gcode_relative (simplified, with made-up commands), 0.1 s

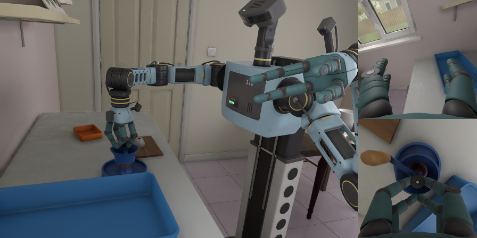R 554 -65 127, 0 0 -100, -46 89 0, 20, tips 19 -17 131, 19 18 131, -19 6 126, -19 -6 126. L 413 439 423, 97 0 -22, -6 -96 -26, 112, tips 19 66 131, 19 -66 131, -19 -66 131, -19 66 131. Base. Camera 757 735 495, -44 -84 -31, -89 44 7

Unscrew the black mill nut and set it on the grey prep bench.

T1 G91 G1 X-3.7 Y3.2 Z1.0 A0.0 B0.1 C12.2 S4.1
